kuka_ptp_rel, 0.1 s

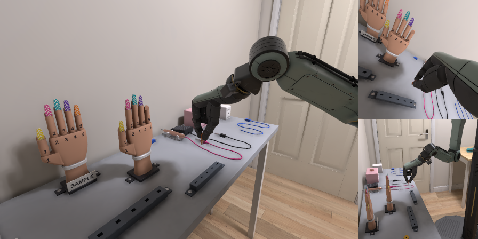R joints -75 1 115 -33 -84 44, 309 442 136, 13 7 -99, 90 41 14, 0, tips 19 49 148, 22 65 150, 8 53 79, -13 49 72. Torso joints 740. Base. Camera -157 622 349, 92 -21 -32, -23 -97 -2

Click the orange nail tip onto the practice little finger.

PTP_REL {A1 -0.01, A2 2.85, A3 -0.55, A4 0.04, A5 -1.93, A6 -1.24}
SET_middle({middle_x 0.0, middle_y 0.5, middle_z -1.4})
SET_ring({ring_x 0.0, ring_y 0.4, ring_z -1.5})
